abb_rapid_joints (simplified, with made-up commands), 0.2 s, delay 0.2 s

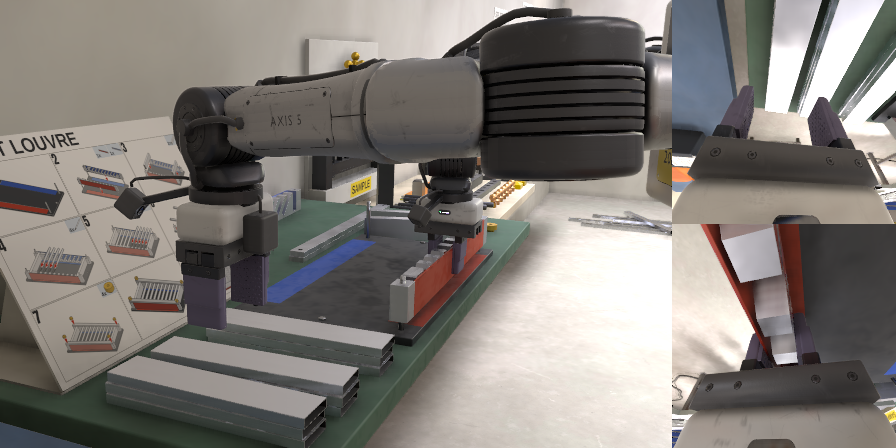R joints 94 52 -116 134 75 -72 14, 356 -214 46, 0 0 -100, 94 -35 0, 25. L joints 92 36 -99 80 93 -83 22, 616 232 126, 0 0 -100, -36 -93 0, 66. Torso joints 271. Base. Camera 479 914 365, 5 -97 -23, -100 -5 2
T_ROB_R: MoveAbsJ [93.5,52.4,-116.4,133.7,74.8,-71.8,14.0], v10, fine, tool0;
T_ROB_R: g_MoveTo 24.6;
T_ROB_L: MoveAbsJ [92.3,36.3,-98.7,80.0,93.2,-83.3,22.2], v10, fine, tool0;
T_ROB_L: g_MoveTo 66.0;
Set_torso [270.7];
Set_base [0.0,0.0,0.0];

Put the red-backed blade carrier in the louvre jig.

T_ROB_R: MoveAbsJ [92.4,51.7,-118.2,132.7,72.6,-70.1,14.5], v40, fine, tool0;
T_ROB_R: g_MoveTo 35.6;
Set_base [0.0,0.1,0.0];
